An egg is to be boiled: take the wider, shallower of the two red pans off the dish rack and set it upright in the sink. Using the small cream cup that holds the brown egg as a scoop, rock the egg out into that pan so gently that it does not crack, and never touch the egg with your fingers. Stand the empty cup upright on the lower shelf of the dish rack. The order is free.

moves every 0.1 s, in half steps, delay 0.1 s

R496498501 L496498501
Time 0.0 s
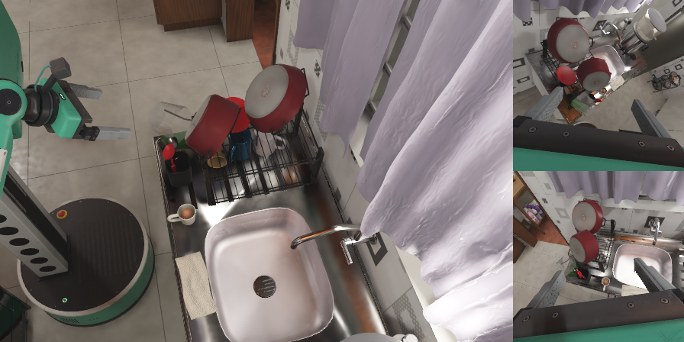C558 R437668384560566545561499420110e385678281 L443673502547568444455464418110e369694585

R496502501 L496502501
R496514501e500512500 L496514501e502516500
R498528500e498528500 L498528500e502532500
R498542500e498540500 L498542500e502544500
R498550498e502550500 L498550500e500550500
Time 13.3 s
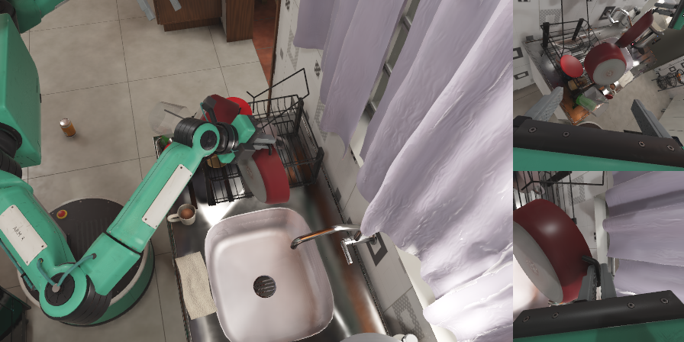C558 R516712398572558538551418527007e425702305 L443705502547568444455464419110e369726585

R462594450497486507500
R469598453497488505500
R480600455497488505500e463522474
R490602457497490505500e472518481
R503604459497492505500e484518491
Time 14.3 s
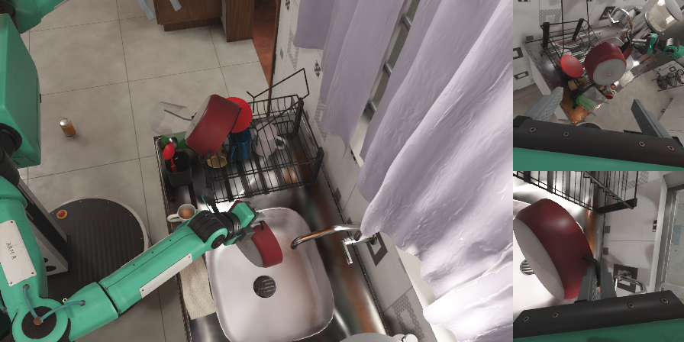C558 R516767375559566546552425540007e409716292 L444705502547568444455464418110e369726585

R552594509497500505500
R559588524496500503500e570530559
R565580535496500503500e576530570
R564574541496500503500e575532576
R553568537496500503500e564536572
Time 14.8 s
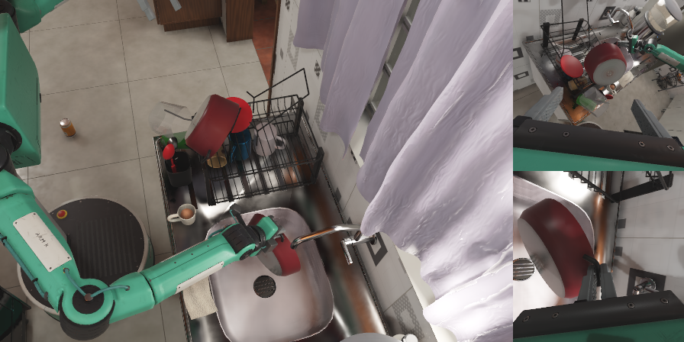C558 R532791380556569545555428543007e424723304 L444705502547568444455464418110e369726585

R537558526496502503500e545536559
R502540502497502505500e519522527
R468524479495500507500
R451512464494500509500
R446508461494500509500
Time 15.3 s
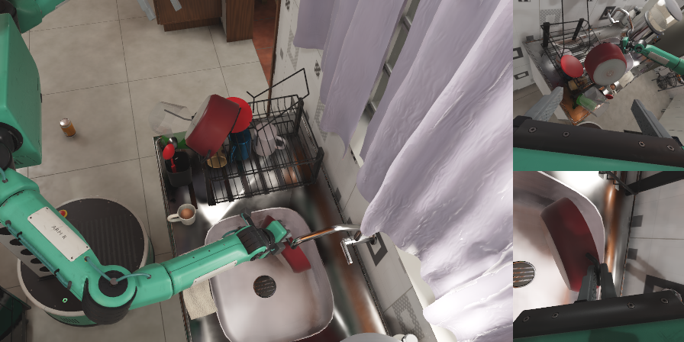C558 R535805381553574542558432546007e431729313 L444705502547568444455464418110e369726585

R444510461494500509500
R444512461492500510500
R440516458490500512500
R437520455490500514500
R435526453489500516500
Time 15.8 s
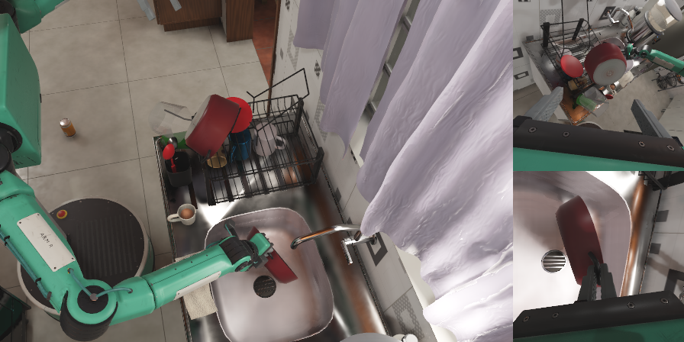C558 R521809370546581536564442550008e424727304 L444705502547568444455464418110e369726585

R435534453489500516500
R441544456487500517500
R449554463487500517500e500502500
R463566474485500517500
R474574482485500517500
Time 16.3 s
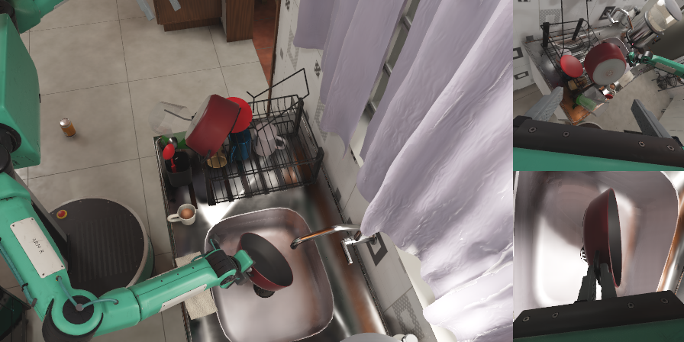C558 R506821358534590527571457556008e418726299 L443705502547568444455464418110e369726585

R484580489483500517500
R491580494480500516500
R495578497479500516500
R498574498480500514500
R498562498485500509500
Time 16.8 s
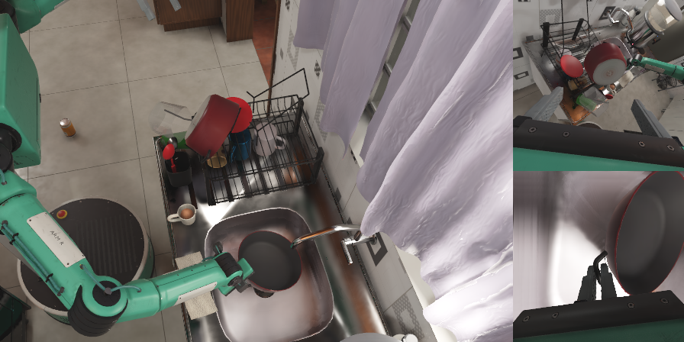C558 R503842356519597511576478561008e426733308 L443705502547568444455464418110e369726585

R498550498491500506500
R498532500e517516527
R498522502
hold
R498506498
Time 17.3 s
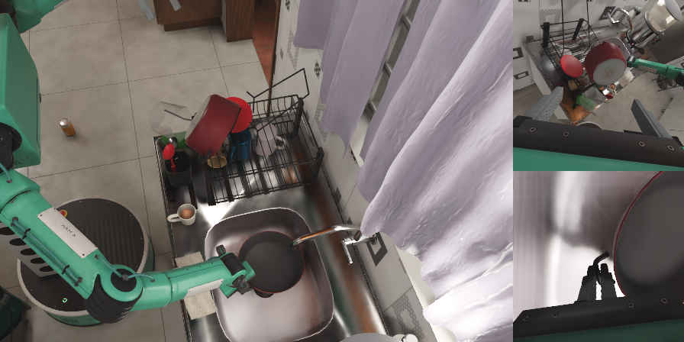C558 R503853356516599505577484562008e432738316 L443705502547568444455464418110e369726585

hold
hold
R498500498500502500510
R496500499
hold
hold
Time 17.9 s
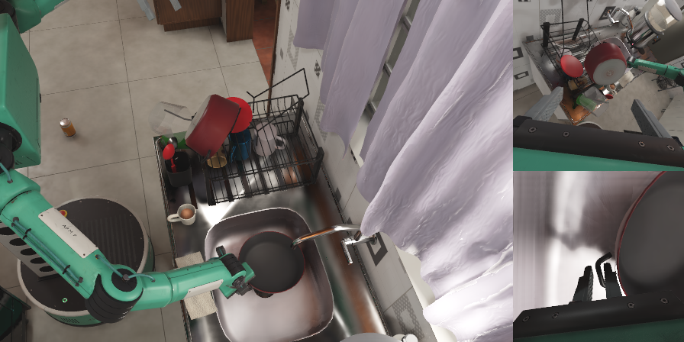C558 R503853355516599505577484562017e432739317 L444705502547568444455464418110e369726585

hold
hold
hold
R498498498
hold
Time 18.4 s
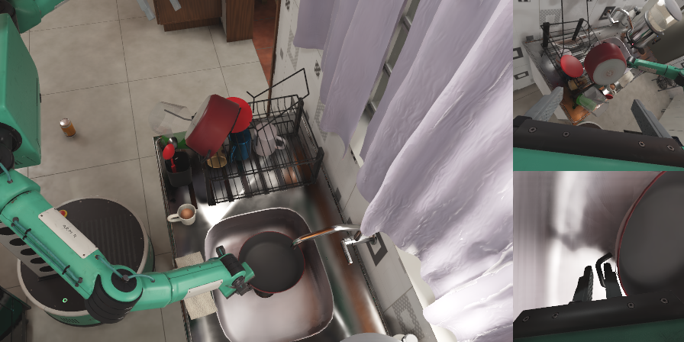C558 R503853355516599505577484562017e432739316 L443705502547568444455464418110e369726585

R496490501
R494478501
R492458503502500502503
R489436506505502503500
R485420519512502510510
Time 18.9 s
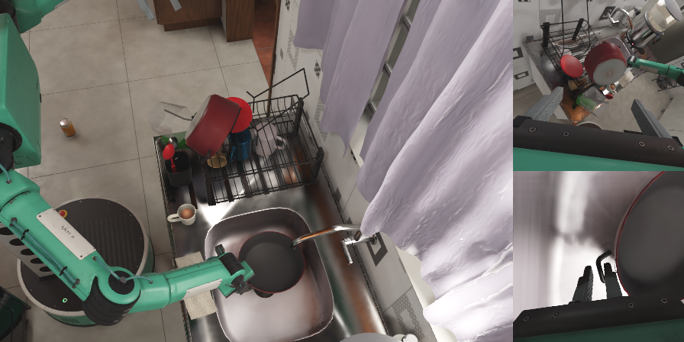C558 R502849356516599506577484562020e430737314 L443705502547568444455464418110e369726585

R479416532521504516500
R477418543530504521510
R474422545533504523500
R469430544533504525512
R463438543533506525500
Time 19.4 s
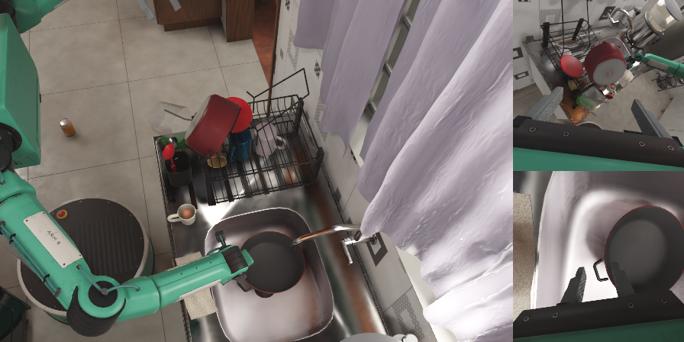C558 R497829364502597525581484556040e426730307 L443705502547568444455464418110e369726585

R454450539531506523513
R448458538531506523500
R442466539533506523514
R440470537535506522500e479504484
R437474536533506523511
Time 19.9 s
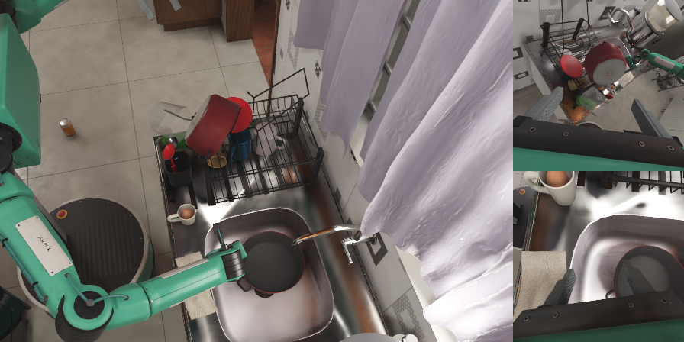C558 R486816374485584552587486547079e421730302 L443705502547568444455464418110e369726585

R439478533533506523500
R439482535533506523509
R441484535533506523500
R444486537533506523506
R444488537533506523500
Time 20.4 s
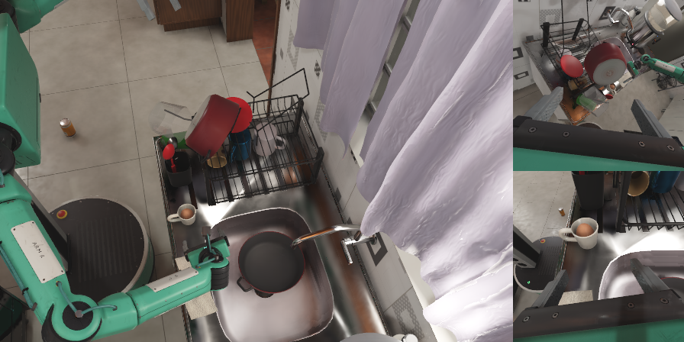C558 R470811383474561575592492539099e415733298 L443705502547568444455464418110e369726585

R449490534530504521504
R453494531530504519500
R462496525525504516500
R473498517516504511500
R486496511509502506500
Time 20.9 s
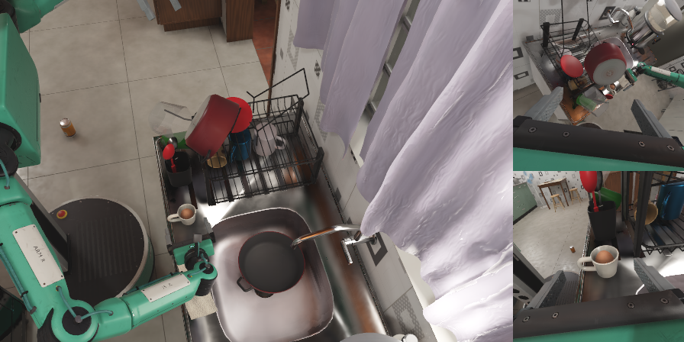C558 R458809392469534589594499533109e412739297 L443705502547568444455464418110e369726585

R493498505
hold
hold
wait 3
R496498503
hold
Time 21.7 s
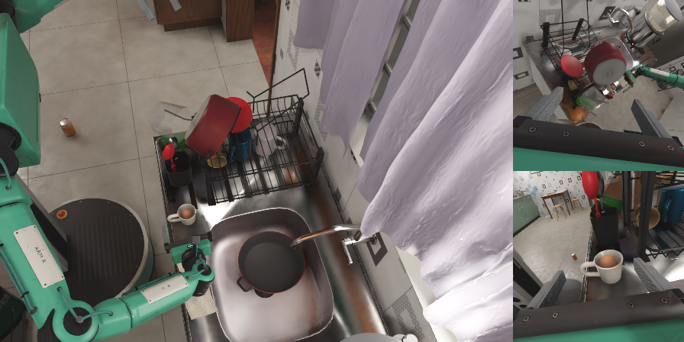C558 R456809393469529590595500533109e411740298 L443705502547568444455464418110e369726585

hold
hold
R496506509500502500500
R491514518500504498500
R487526531500506498500e510510510
R484534537500508500500
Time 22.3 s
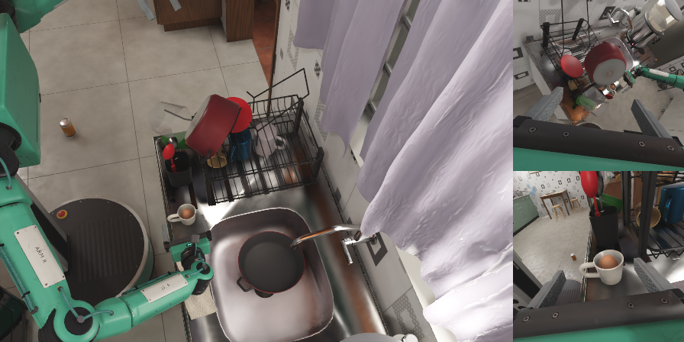C558 R456811395470529591595500531109e411741298 L443705502547568444455464418110e369726585

R485534541
R487528541
R490522532
R490516524
R492508514
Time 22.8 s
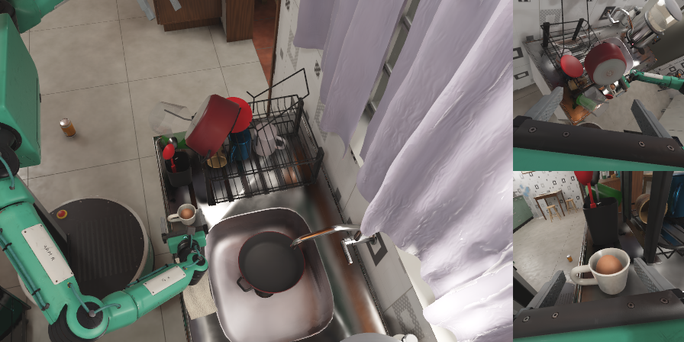C558 R453819405473529592596500528109e414746302 L443705502547568444455464418110e369726585

hold
hold
R498498498500500500468
hold
hold
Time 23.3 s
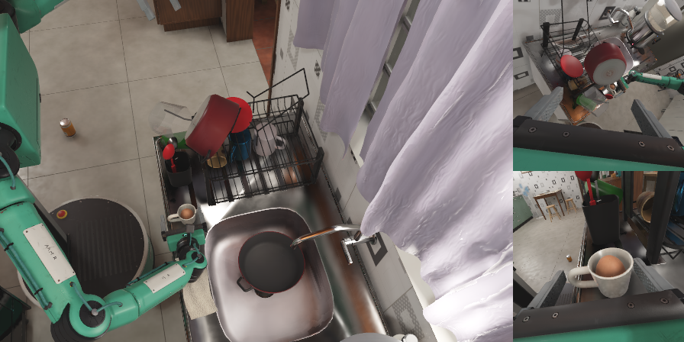C558 R452820407473529592596500528097e415747303 L443705502547568444455464418110e369726585

hold
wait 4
R500490500
R500480500
R498464500
R496456501
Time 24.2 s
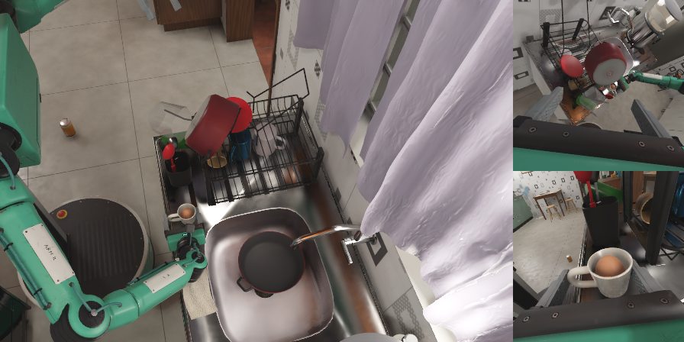C558 R452819406473529592596500528090e414746302 L443705502547568444455464418110e369726585

R498460500
R498472500
R498484500500500500500
hold
hold
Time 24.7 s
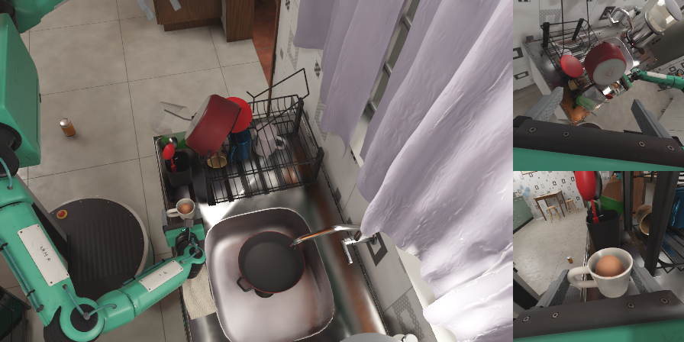C558 R452811406473529592596500528090e413742300 L443705502547568444455464418110e369726585

hold
R507498495498500498500
R520498484491500496500
R541498468484498493500
R559500455478496490500
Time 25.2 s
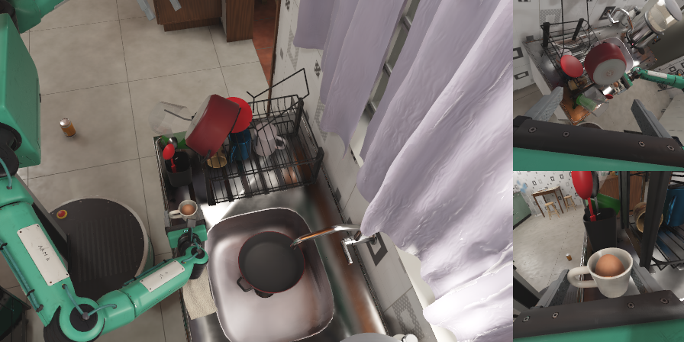C558 R455811404474533591596499528090e413741300 L443705502547568444455464418110e369726585

R573500444472494489500e529470513
R580498439467494488500
R588498433465494486500
R588500433467494486500
R588506437467494486500
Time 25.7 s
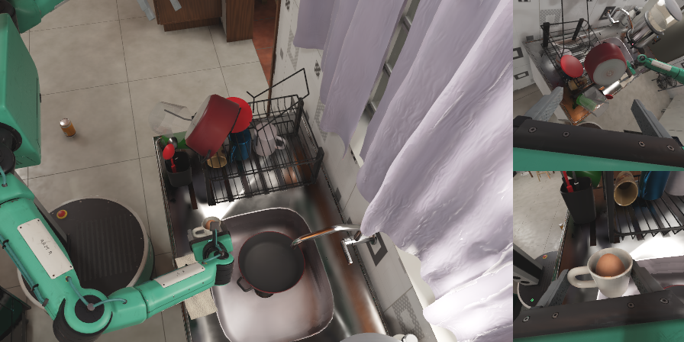C558 R476811388474559577594498533090e419734302 L444705502547568444455464418110e369726585

R589516441467496486500
R590530447467498484500e547494546
R589542453466498482500
R587556464468498479500
R582568473470500479500
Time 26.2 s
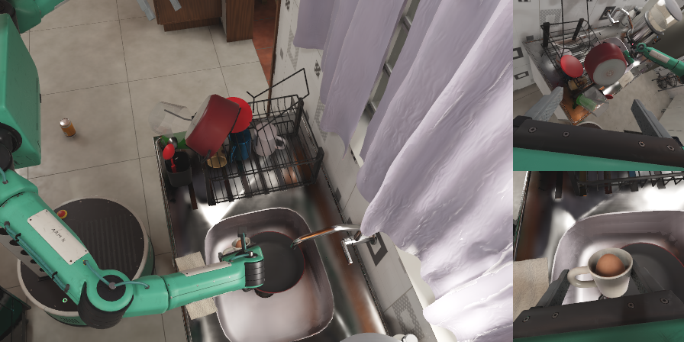C558 R500819374482582555593495537090e430732312 L443705502547568444455464418110e369726585

R576576480474502478500
R572578485473502476500
R563576489471502477500
R554570494469500477500
R540564497469498477500
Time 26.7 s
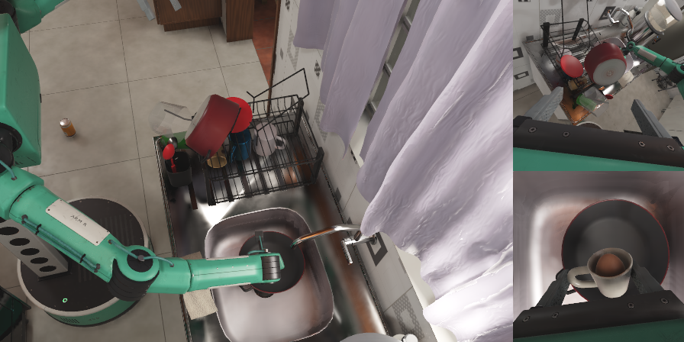C558 R519838369499594533592488538090e440740329 L444705502547568444455464418110e369726585

R531556501469496477500
R522546500472496479500
R515536503476496482500e516508544
R509524503483498487500
R505512503488498492500
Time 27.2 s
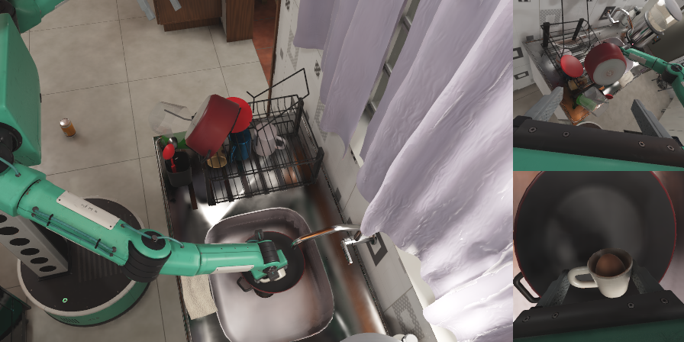C558 R527851369515598509588482544090e444744341 L443705502547568444455464418110e369726585

hold
hold
hold
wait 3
R496498499
hold
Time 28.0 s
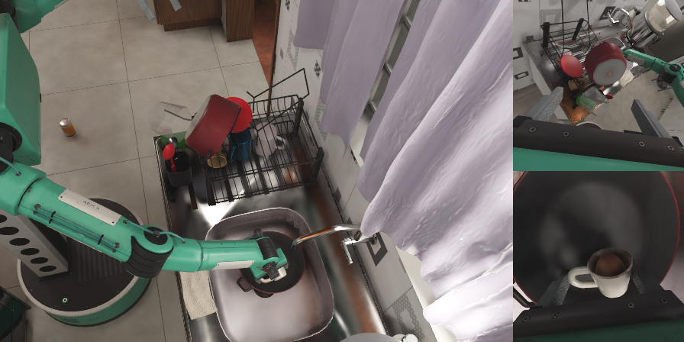C558 R528853369518598506587482545090e445744343 L443705502547568444455464418110e368726586

hold
hold
R498496500496498499500
R498498502489498498500
R499502504483494497500
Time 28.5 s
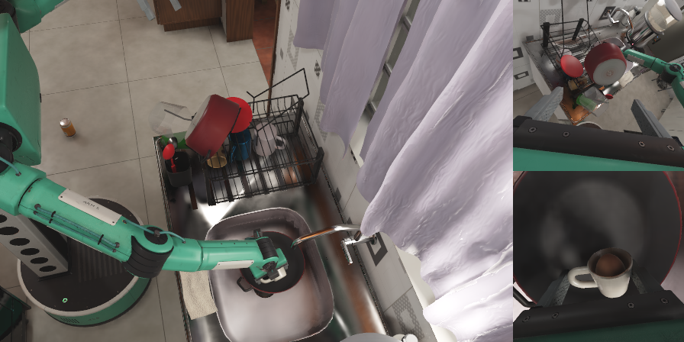C558 R528853369518598504587482546090e445744343 L443705502547568444455464418110e369726586

R501504504477492496500
R503504504473490495500
R503502504471490495500
R500502502475492494500
R498498502479496494500e503512526
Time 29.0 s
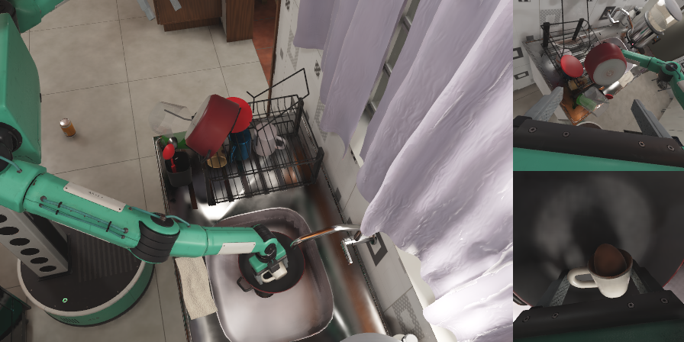C558 R529855370522596484582491556090e448743351 L443705502547568444455464418110e369726585

R498496502482498491500
R496496501486498490500
R496494501488498492500e499508506
R498494500490500492500
R496496499491500494500
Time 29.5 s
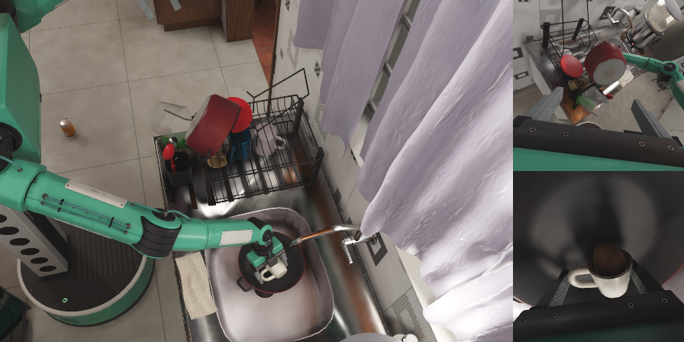C558 R529854370529591471581493558090e449743354 L443705502547568444455464418110e369726586

R498494498491500494500e499514508
R498494500491500494500
R496496499493500493500
R498494498493500493500
R498494498493500495500
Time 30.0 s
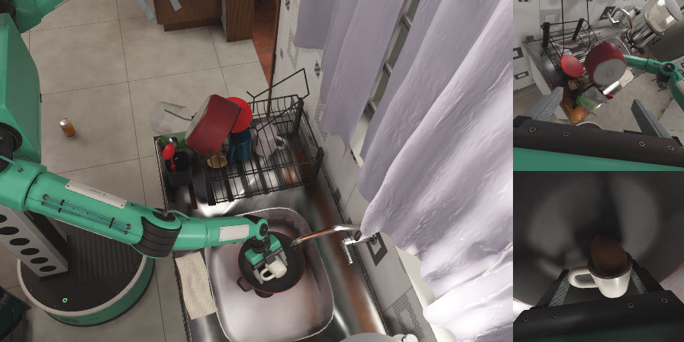C558 R529854370534587464580493559090e449744355 L443705502547568444455464418110e369726585

R498496500493500495500e498516511
R498496500493500495500
R501494494491500494500e495518507
R506492489493500493500
R507494484495500497500
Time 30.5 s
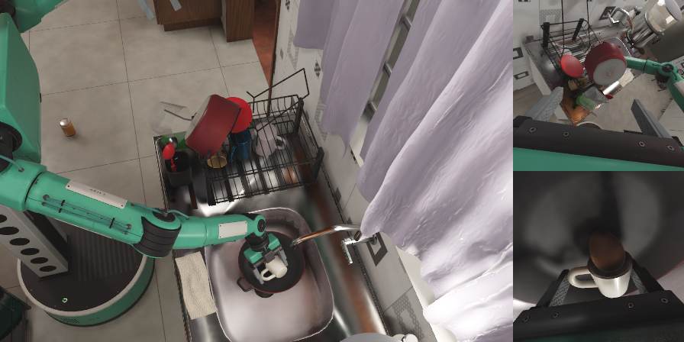C558 R530853369538582457580493559090e448746356 L443705502547568444455464418110e369726586

R509494482498500498500
R507494484
R506494487498500498500
R503496491
hold
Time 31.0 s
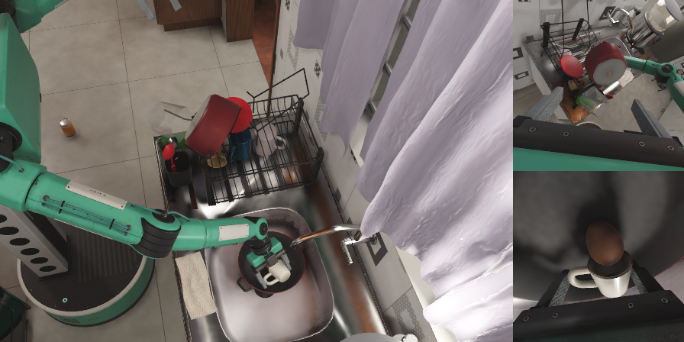C558 R532852365540580456580493559090e448747356 L443705502547568444455464418110e368726586

hold
hold
R501486496502500502500
R503474493507500503500
R501460492514504508500
R493454493521506513500
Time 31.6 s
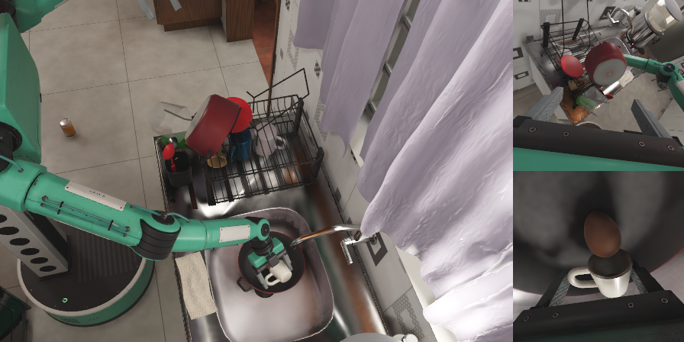C558 R533850364538582458580493559090e448745354 L443705502547568444455464419110e368726586

R486454499527510515500
R480460502531510517500
R477462508531510517500
R475464511534510518500
R474466513534510518500
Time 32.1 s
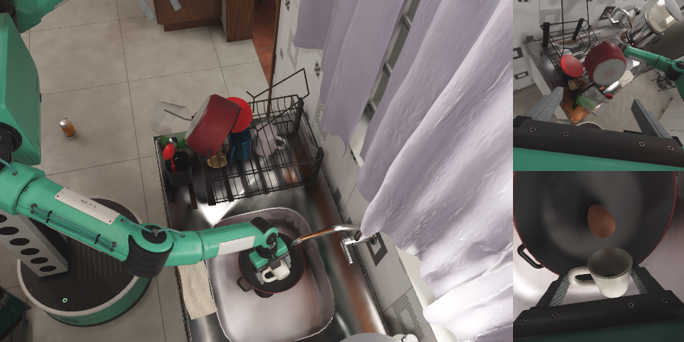C558 R529839365523595478586491550090e446737341 L443705502547568444455464418110e368726586

R472466513533510516500
R469468518533508514500
R469468518533508516500
R469468518533508516500
R471466518535508516500
